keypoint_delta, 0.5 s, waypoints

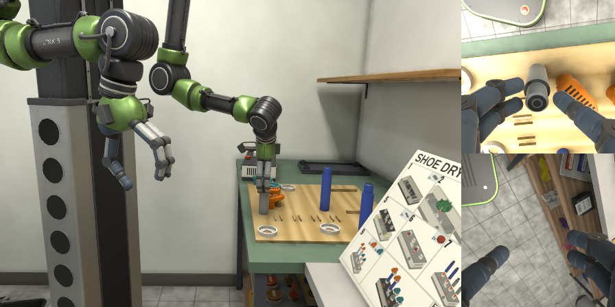R -150 157 545, 35 93 -12, 88 -37 -31, 60, tips 0 -39 145, 12 38 146, -12 38 146. L 108 296 943, 0 100 0, 21 0 98, 30, tips 0 24 145, 12 -23 147, -12 -23 146. Base. Camera 396, 0 21 98, 100 -1 0

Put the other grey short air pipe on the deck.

R500500500496502502504498499t500500500i500500500m500500500 L500503500497501485503501514t500493500i500509500m500507500 B500500500
